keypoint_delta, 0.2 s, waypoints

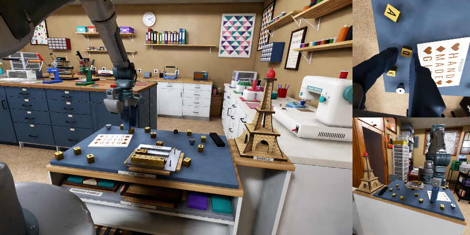R -213 292 773, 0 100 1, -37 1 -93, 29. Base. Camera 340, 1 30 96, 100 -3 0

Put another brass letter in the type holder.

R501514502498500496502499504 B500500500
